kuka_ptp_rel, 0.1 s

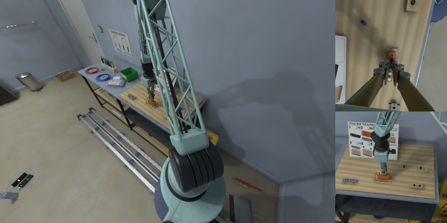R joints 34 48 108 0 25 -34, 650 -418 120, 0 0 -100, 1 100 0, 10. Torso joints 233. Base. Camera 27 148 860, 40 -52 -75, -80 -60 0

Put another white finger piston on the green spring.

PTP_REL {A1 0.00, A2 0.16, A3 0.05, A4 0.00, A5 -0.22, A6 0.01}
GRIP(0.0)
